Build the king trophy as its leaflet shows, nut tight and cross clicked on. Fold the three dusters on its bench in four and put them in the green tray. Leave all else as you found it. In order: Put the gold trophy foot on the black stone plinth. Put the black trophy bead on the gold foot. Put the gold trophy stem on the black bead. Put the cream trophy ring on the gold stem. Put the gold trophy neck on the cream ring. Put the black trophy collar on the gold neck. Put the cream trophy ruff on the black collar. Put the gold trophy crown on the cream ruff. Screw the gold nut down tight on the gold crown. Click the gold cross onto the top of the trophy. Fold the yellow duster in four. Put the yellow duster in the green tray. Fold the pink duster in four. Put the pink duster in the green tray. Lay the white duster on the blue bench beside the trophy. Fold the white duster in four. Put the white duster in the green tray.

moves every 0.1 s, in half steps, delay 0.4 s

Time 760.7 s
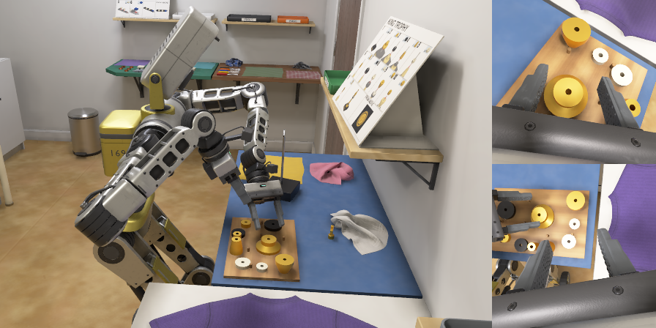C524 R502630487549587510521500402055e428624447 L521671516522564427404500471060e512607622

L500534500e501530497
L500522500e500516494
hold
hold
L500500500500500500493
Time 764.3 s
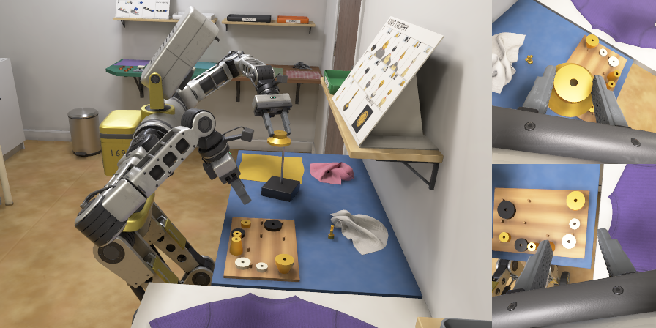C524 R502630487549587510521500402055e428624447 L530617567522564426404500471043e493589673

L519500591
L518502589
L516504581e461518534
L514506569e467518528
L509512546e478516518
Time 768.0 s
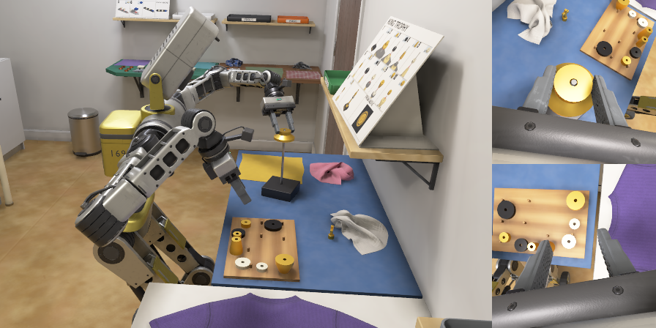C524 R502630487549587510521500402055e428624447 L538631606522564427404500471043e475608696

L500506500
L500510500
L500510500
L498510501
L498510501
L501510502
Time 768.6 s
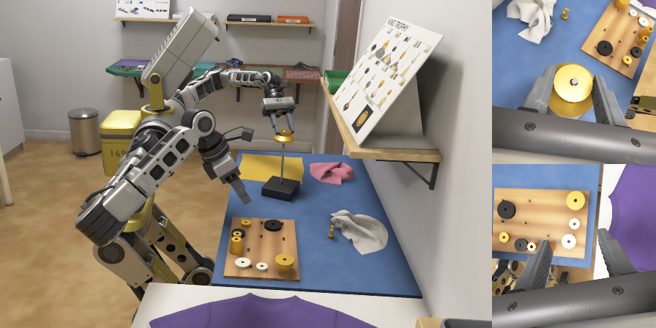C524 R502630487549587510521500402055e428624447 L538633606522564427404500471043e475608696

L500510500
L500510500
L500510500
L500510500
L500510500
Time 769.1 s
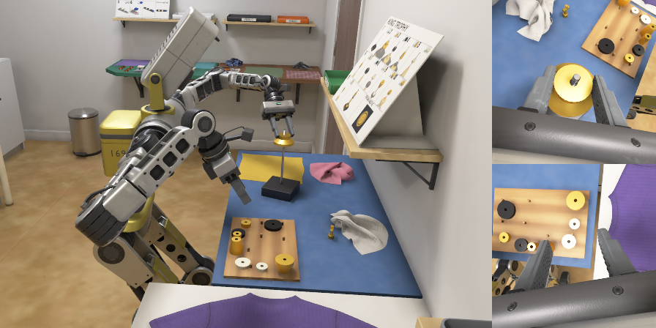C524 R502630487549587510521500402055e428624447 L538636606522564427404500471043e475609696

L500510500
L498510501
L498510501
L500510500
L500510500
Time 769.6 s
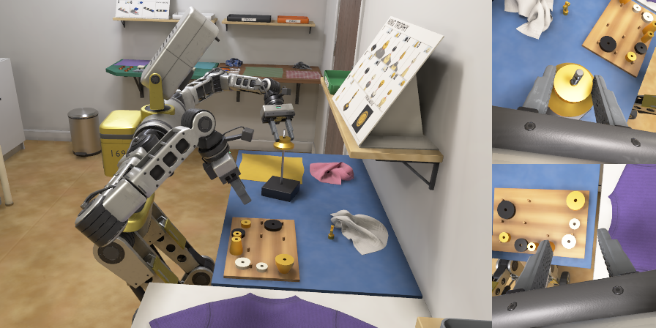C524 R502630487549587510521500402055e428624447 L538639606522564427404500471043e475611697

L500510500
L500510500
L500510500
L500512500
L501512502
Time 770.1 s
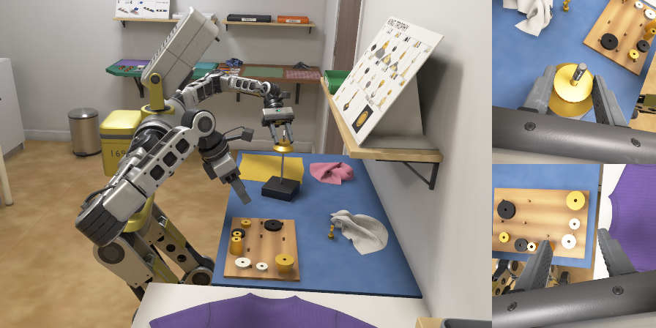C524 R502630487549587510521500402055e428624447 L538642606522564427404500471043e475612697

L501510502
L500510500
L500510500
L500510500
L498510501
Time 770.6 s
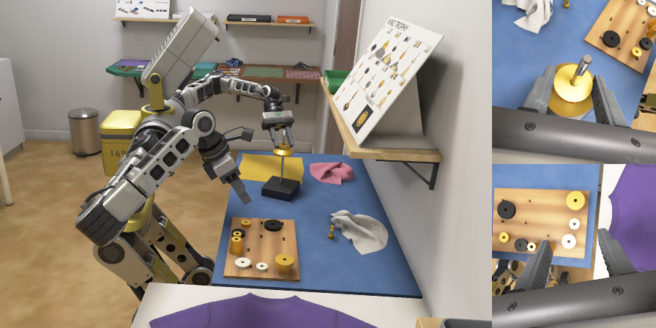C524 R502630487549587510521500402055e428624447 L538646606522564427404500471043e475613697

L498510501
L500510500
L500510500e500498500
L500510500e500498500
L500510500e500500500
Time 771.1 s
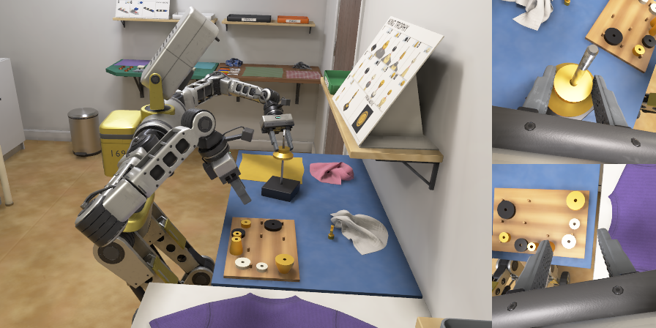C524 R502630487549587510521500402055e428624447 L538649606522564427404500471043e474614697

L500512500
L500510500
L500510500
L500510500
L500510500
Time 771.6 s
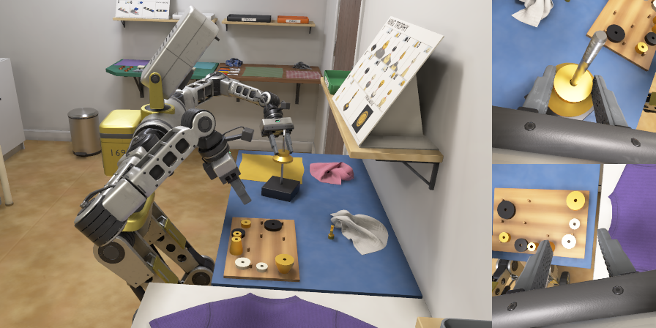C524 R502630487549587510521500402055e428624447 L538652606522564427404500471043e475614697

L498510501
L498510501
L500510500
L500510500
L500510500
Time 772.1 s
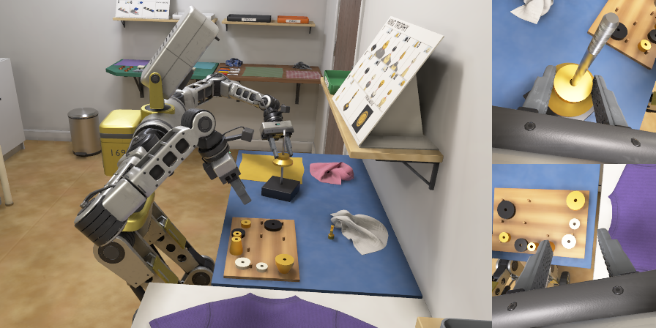C524 R502630487549587510521500402055e427624447 L538655606522564427404500471043e475615697

L500510500
L500510500
L500512500
L500512500
L500510500
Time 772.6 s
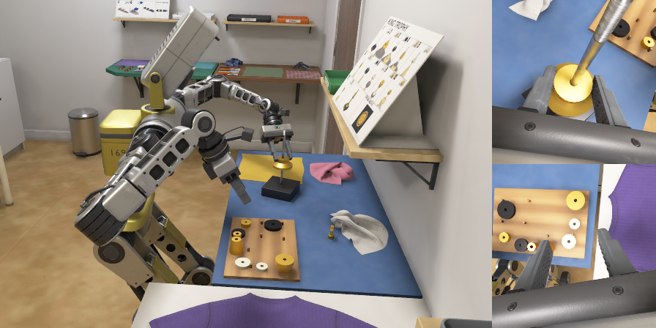C524 R502630487549587510521500402055e427624447 L538658606522564427404500471043e475616697

L500510500
L500510500
L500510500
L498510501
L498510501
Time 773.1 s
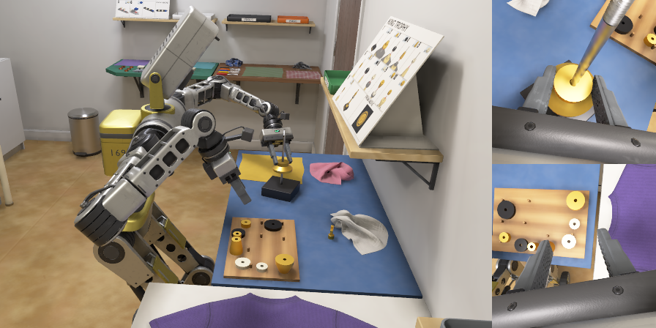C524 R502630487549587510521500402055e428624447 L538661606522564427404500471043e475617697

L501510502
L501510502
L500510500
L500510500
L500510500
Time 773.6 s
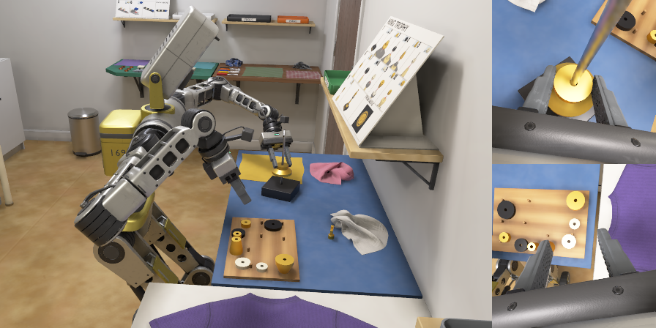C524 R502630487549587510521500402055e428624447 L538664606522564427404500471043e475618697

L500510500
L500510500
L500510500
L500510500
L500510500
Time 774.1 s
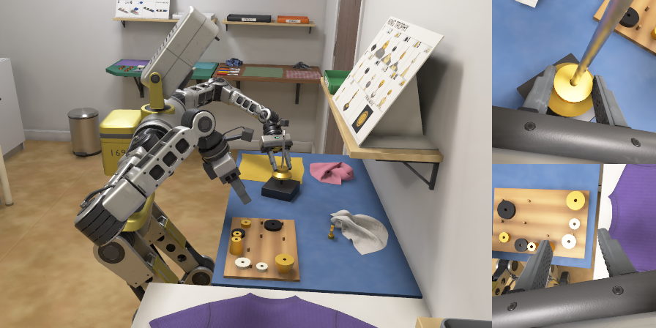C524 R502630487549587510521500402055e428624447 L538667606522564427404500471043e476619697

L498510501
L498510501
L500510500
L500510500
L500510500
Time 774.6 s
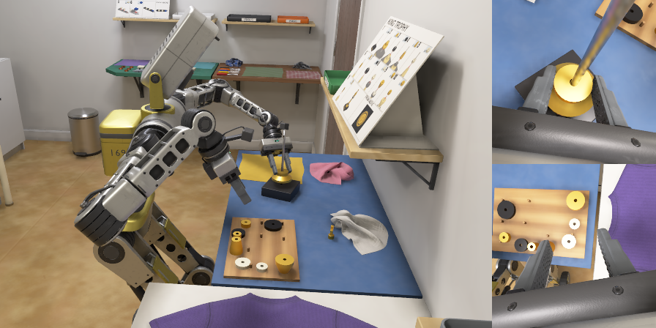C524 R502630487549587510521500402055e428624447 L538671606522564427404500471043e476621696

L500512500
L500510500
L500508500
hold
hold
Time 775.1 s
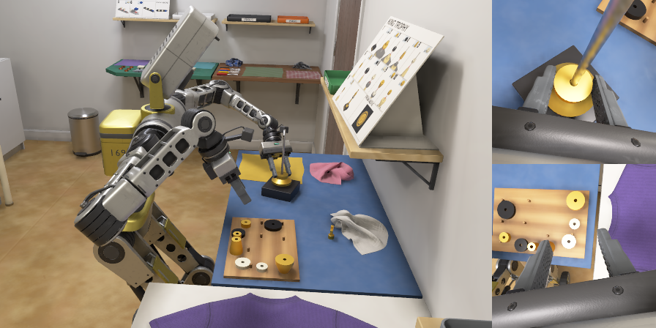C524 R502630487549587510521500402055e428624447 L538674606522564427404500471043e476622696

L500500500
hold
hold
L500500500500500500512
hold
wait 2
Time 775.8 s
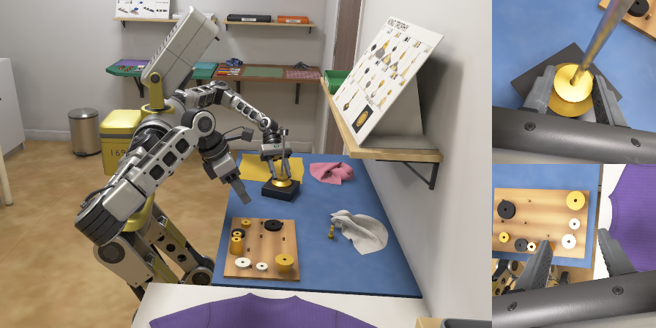C524 R502630487549587510521500402055e428624447 L538675606522564427404500471043e477622696

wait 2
L498490501
L498470501e497484503
L500448500e497476503
L500428500e491474505
L500418500e494472502
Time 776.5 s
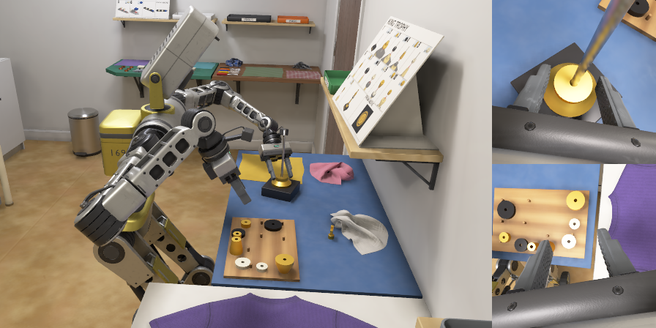C524 R502630487549587510521500402055e427624447 L538674606522564427404500471055e476622696

L500414500
L500416500
L500416500
L500416500
L499416498
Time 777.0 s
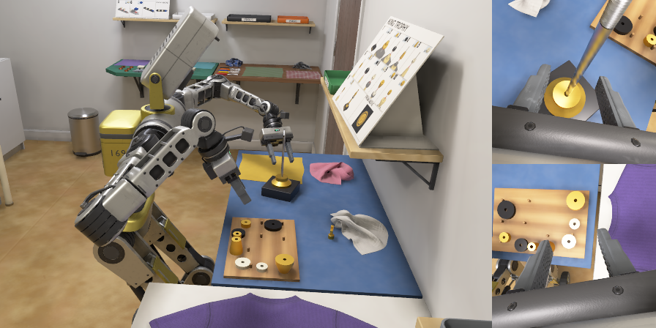C524 R502630487549587510521500402055e428624447 L538655606522564427404500471055e475615697

L501420496
L498430492e506470492
L494444489
L494458489
L498472492
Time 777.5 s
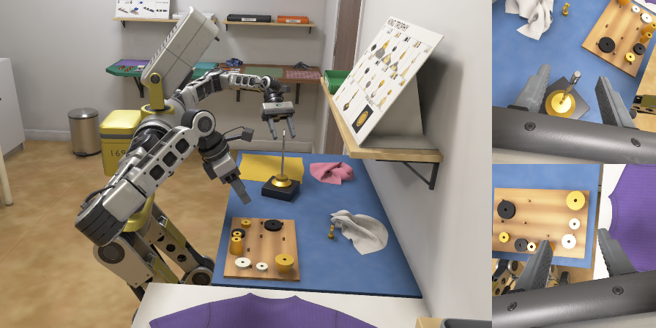C524 R502630487549587510521500402055e428624447 L538630606522564427404500471055e475608696

L499488496
hold
hold
hold
L488502483
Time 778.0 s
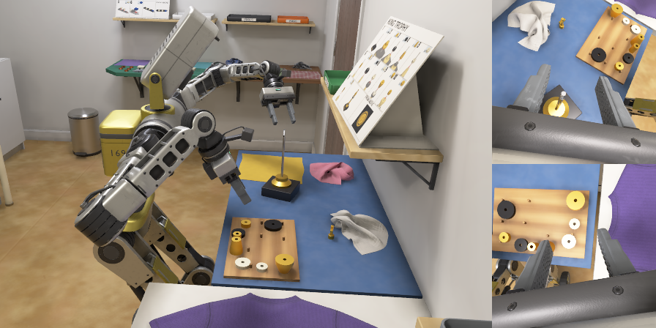C524 R502630487549587510521500402055e428624447 L537622604522564427404500471055e476604695

L473504462
L459506440
L451508428
L446508423
L446508423e522464472
L447512422
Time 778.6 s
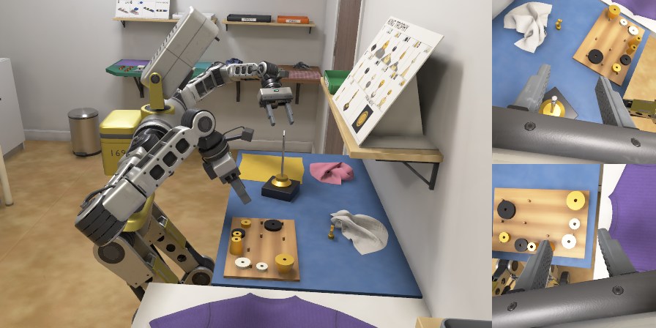C524 R502630487549587510521500402055e428624447 L532623596522564427404500471055e478603693

L448516424500500500497
L452524423
L456532424
L461542426
L467552431
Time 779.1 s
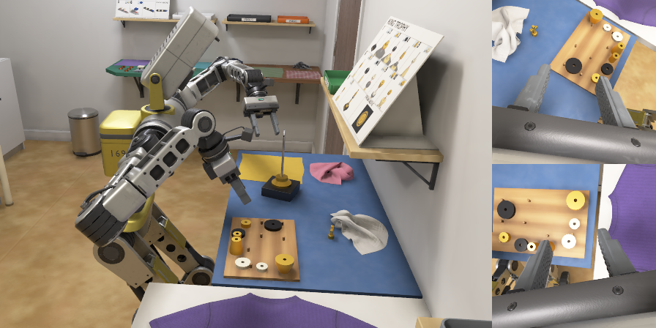C524 R502630487549587510521500402055e428624447 L518626577522565427404500471055e485593684

L473560435
L477564436
L480566437
L481568437
L483568440e545566424
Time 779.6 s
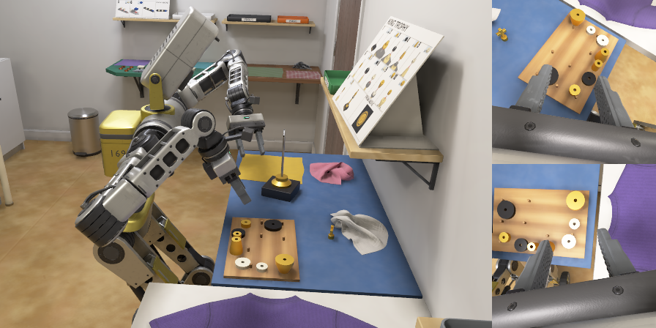C524 R502630487549587510520500402055e428624447 L508637557522565427404500471052e497587665

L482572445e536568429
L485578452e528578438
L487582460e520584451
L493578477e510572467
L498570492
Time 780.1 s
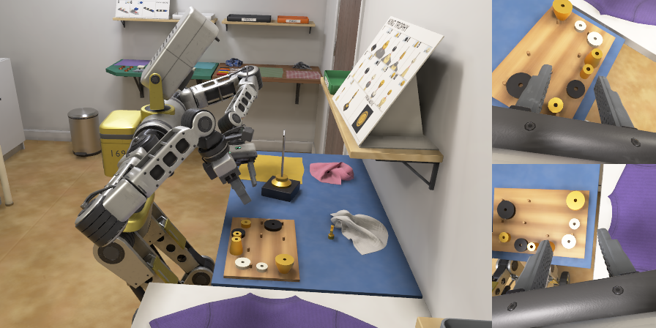C524 R502630487549587510521500402055e428624447 L502658538522565427404500471052e510602644

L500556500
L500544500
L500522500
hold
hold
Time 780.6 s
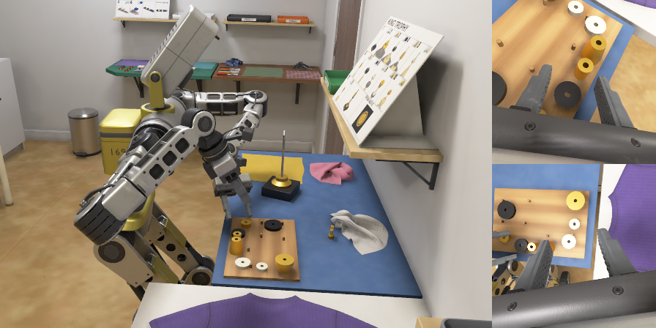C524 R502630487549587510521500402055e427624447 L500678532522564427404500471052e513621637

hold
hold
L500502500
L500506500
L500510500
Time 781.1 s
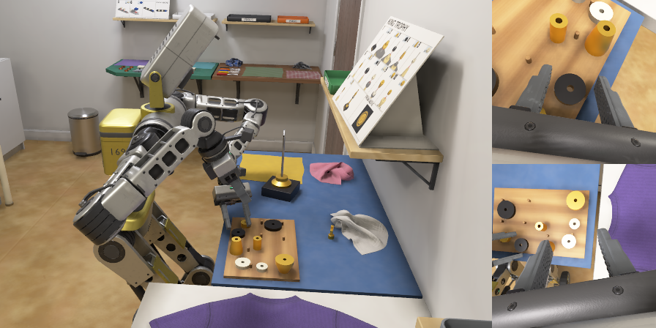C524 R502630487549587510521500402055e427624447 L500681532522564427404500471052e513624637

L500510500
L500510500
L500512500
L500512500
L500510500
L500510500
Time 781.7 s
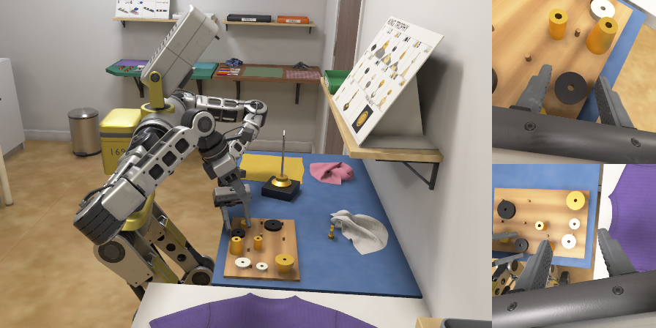C524 R502630487549587510521500402055e427624447 L500683532522564427404500471052e513626637

L500510500
L501508502
L501506502
L500504500
hold
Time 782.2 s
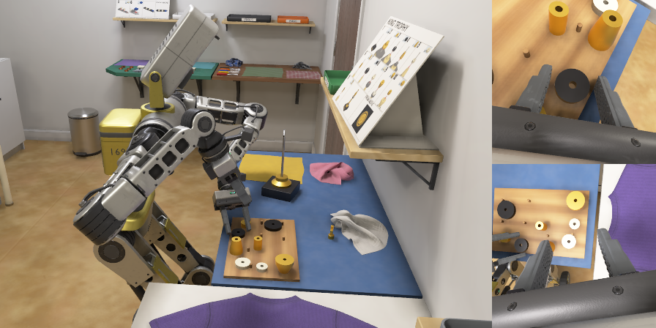C524 R502630487549587510521500402055e427624447 L500686532522564427404500471052e512629637

hold
L500502500500500500493
hold
L500502500500500500493
hold
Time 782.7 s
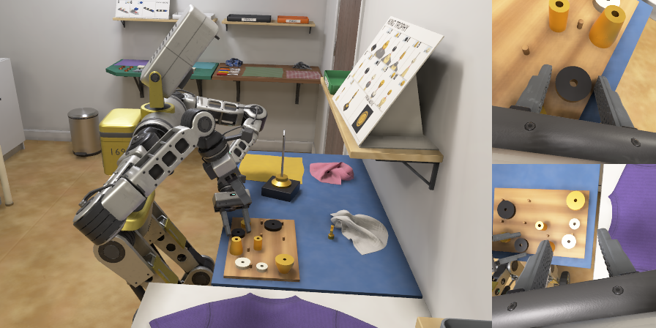C524 R502630487549587510521500402055e427624447 L500686532522564427404500471052e512630637

L502502499500500500493
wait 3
L500480500e504478499
L500456500e506458500
L500432500e507436502
Re500500500 L503418501e503426503
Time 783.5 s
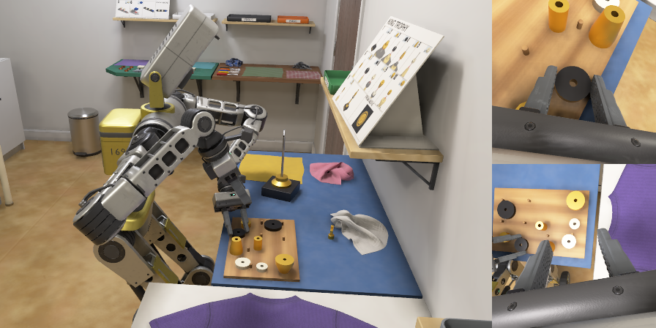C524 R502630487549587510521500402055e427624447 L500686532522564426404500471041e512630637

L504412505e498418507
L506412511
L507412517
L511414522
L514416525e473418538
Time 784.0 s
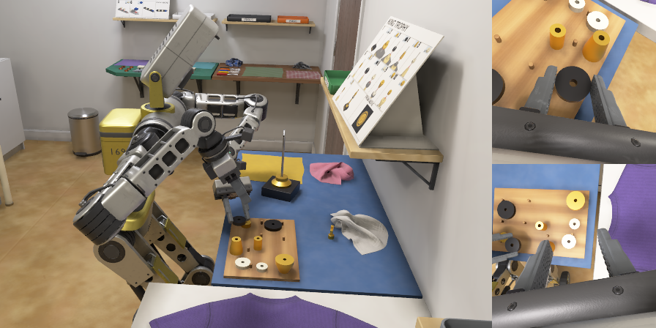C524 R502630487549587510521500402055e427624447 L500671533522564427404500471041e513613638

L512416525
L513416527
L516418530
L520422536
L524428541
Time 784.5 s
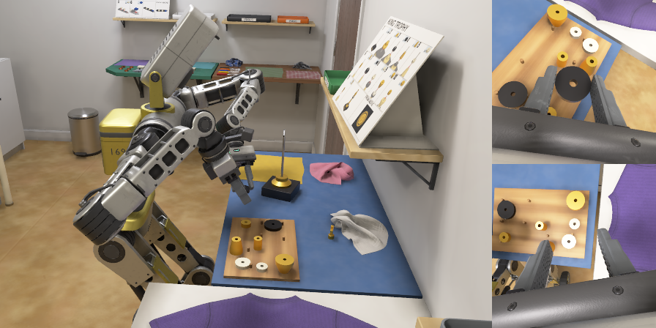C524 R502630487549587510521500402055e427624447 L503647538522564426404500471041e507592648

L530442553e467490561
L534456565
L537474574
L540490577
L542498579
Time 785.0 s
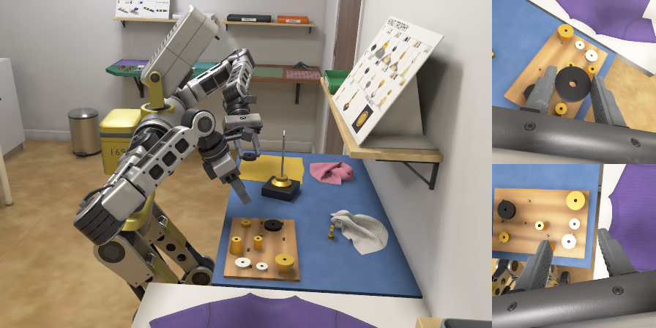C524 R502630487549587510521500402055e427624447 L509624550522564426404500471041e497583663

L542500579
L542502579
L542502577
L542502577
L542500579
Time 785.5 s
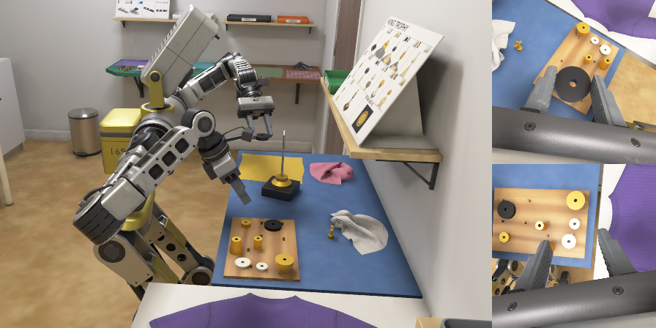C524 R502630487549587510521500402055e427624447 L519621569522564426404500471041e489593681

L541500579
L540502577e470518524
L537506570e475512519
L531512557
L520522536
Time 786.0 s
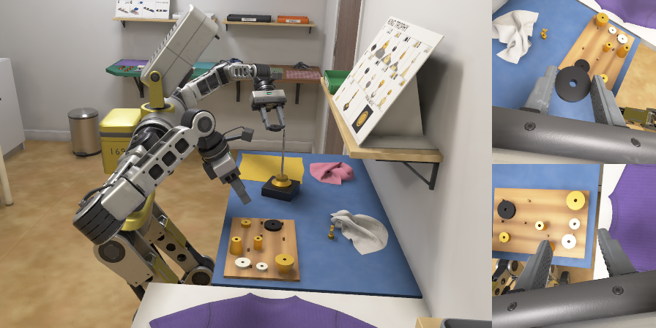C524 R502630487549587510521500402055e427624447 L531621593522564426404500471041e480603692

L509526516
L504518505
L500506500
hold
hold
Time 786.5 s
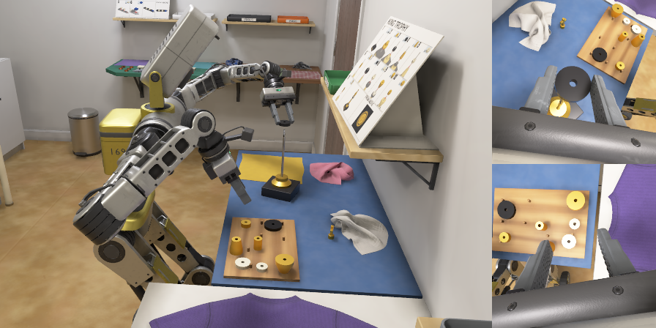C524 R502630487549587510521500402055e427624447 L538625606522564426404500471041e476607696

hold
L500502500
L500506500
L500508500
L500506500
L500506500
L498508501
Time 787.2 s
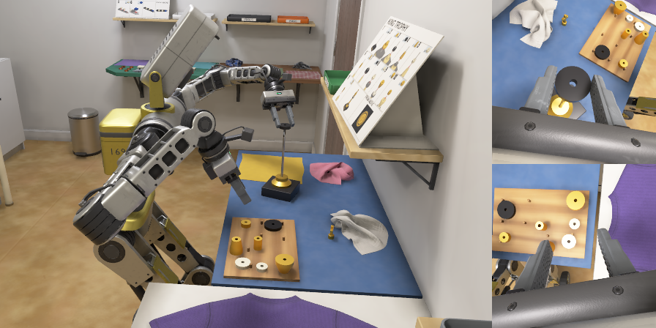C524 R502630487549587510521500402055e427624447 L538626606522564426404500471041e476607696

L498508501
L500508500
L502510499
L500510500
L500510500
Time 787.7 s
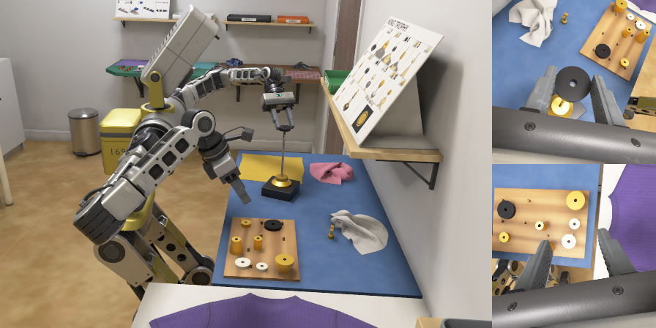C524 R502630487549587510521500402055e427624447 L538628606522564426404500471041e475608696

L500512500
L500512500
L500512500
L500512500
L500510500
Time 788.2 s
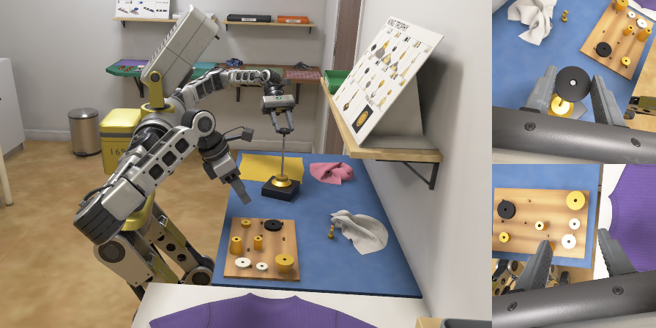C524 R502630487549587510521500402055e427624447 L538631606522564426404500471041e475609696

L500510500
L500512500
L500512500
L500512500
L500510500
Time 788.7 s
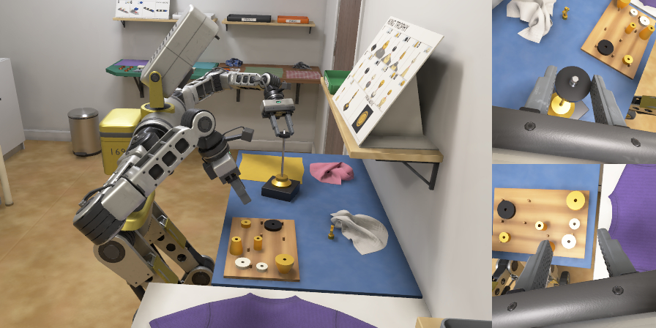C524 R502630487549587510521500402055e427624447 L538634606522564426404500471041e475610696

L500510500
L500512500
L500512500
L500512500
L500512500
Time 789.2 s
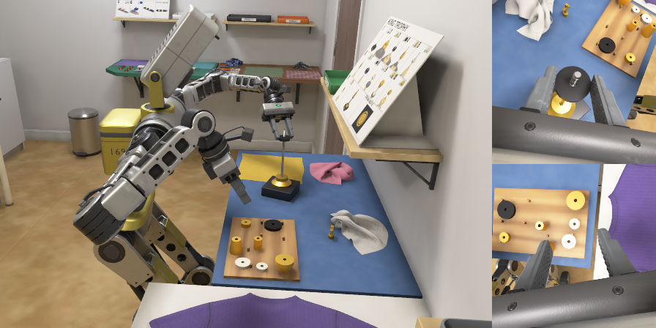C524 R502630487549587510521500402055e427624447 L538637606522564426404500471041e475611697

L500512500
L500512500
L500512500
L500512500
L500510500
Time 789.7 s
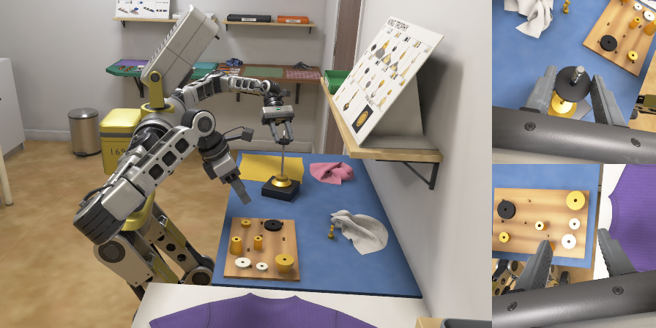C524 R502630487549587510521500402055e427624447 L538641606522564426404500471041e475612697

L500510500
L500510500
L500512500
L498512501
L498512501
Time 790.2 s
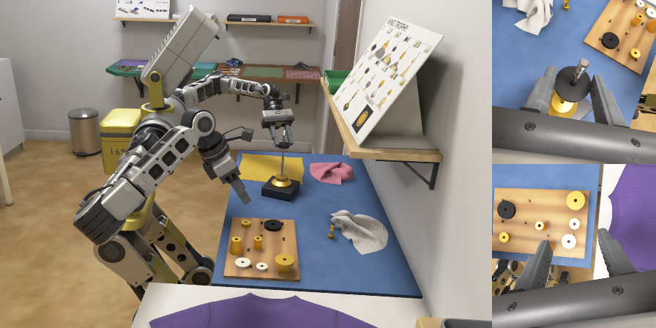C524 R502630487549587510521500402055e427624447 L538644606522564426404500471041e475614697

L500510500
L500512500
L500512500
L500512500
L500512500
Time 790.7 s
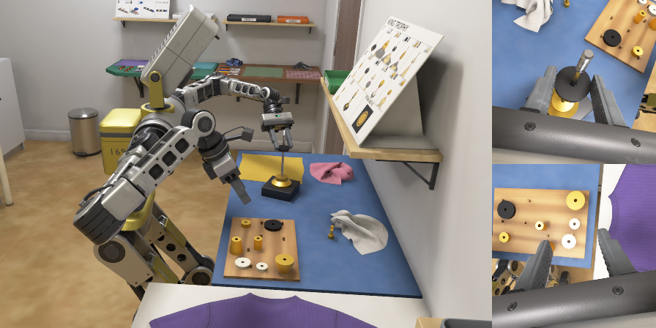C524 R502630487549587510521500402055e427624447 L538647606522564426404500471041e474615697

L500512500
L500510500
L500510500
L500512500
L500512500
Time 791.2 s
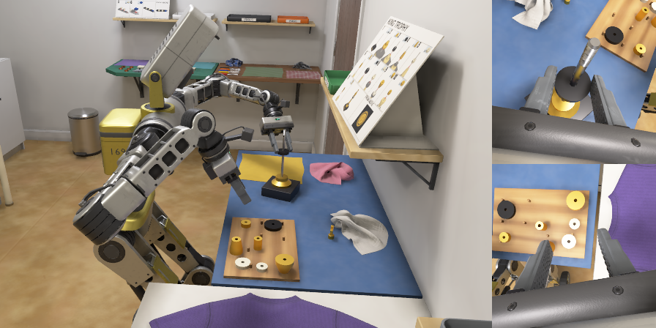C524 R502630487549587510521500402055e427624447 L538650606522564426404500471041e474616697

L500512500
L500512500
L500510500
L500510500
L500512500
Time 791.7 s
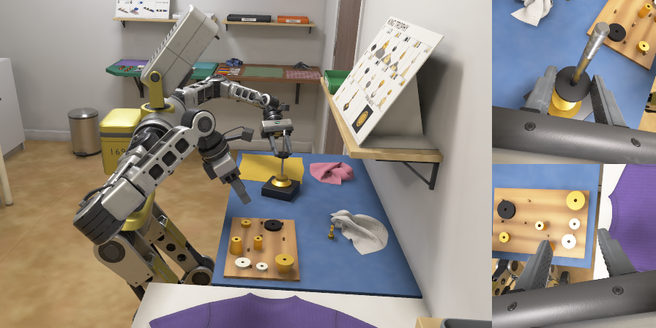C524 R502630487549587510521500402055e427624447 L538654606522564426404500471041e475617697

L500512500e502496499
L500512500
L500510500
L500512500
L500510500
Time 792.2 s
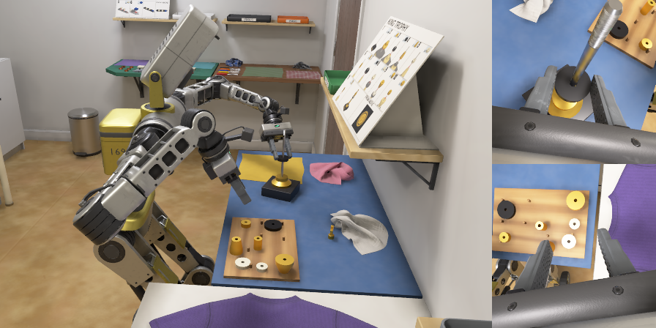C524 R502630487549587510521500402055e427623447 L538656606522564426404500471041e475617697

L500512500
L500512500
L500512500
L500512500
L500510500
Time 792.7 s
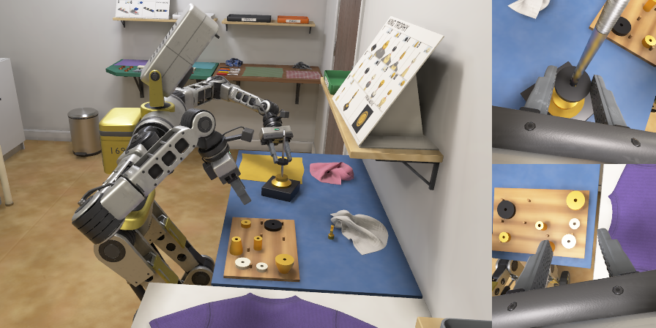C524 R502630487549587510521500402055e426623447 L538659606522564426404500471041e475618697

L500510500
L500512500
L500512500
L500512500
L500512500
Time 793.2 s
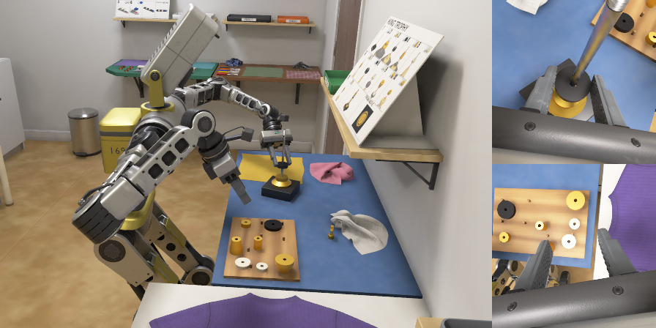C524 R502630487549587510521500402055e426623447 L538663606522564426404500471041e475619697

L500512500
L500510500
L500512500
L500512500
L500512500
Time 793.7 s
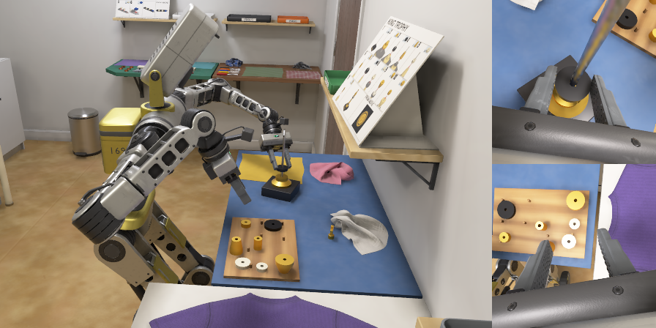C524 R502630487549587510521500402055e426623447 L538666606522564426404500471041e475620697

L500510500
L500510500
L500512500
L500510500
L500508500
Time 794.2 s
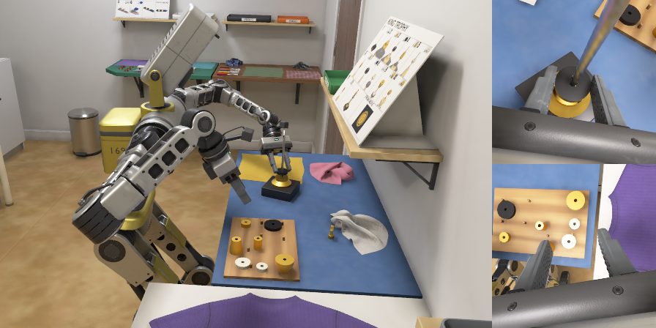C524 R502630487549587510521500402055e426623447 L538669606522564426404500471041e475621697

hold
L500502500
hold
hold
L500500500500500500511
